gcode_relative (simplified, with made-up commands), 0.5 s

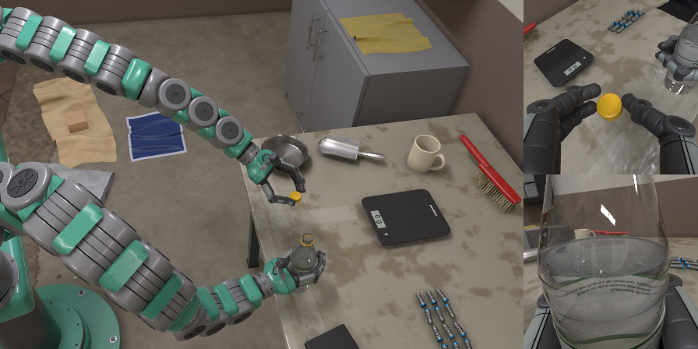R 788 -417 93, 100 9 1, 9 -100 1, 0, tips 0 -6 142, 12 6 144, -12 6 144. L 799 -258 152, 55 -63 -55, -83 -50 -25, 24, tips 0 21 146, 12 -19 146, -12 -23 147. Camera 344 -881 1078, 33 58 -75, 90 -43 6

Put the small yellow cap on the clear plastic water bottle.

T1 G91 G1 X-3.0 Y2.6 Z7.6 A-0.2 B-0.3 C0.0 S0.0
T2 G91 G1 X-22.1 Y-0.4 Z16.8 A-0.5 B-1.3 C-4.6 S9.3
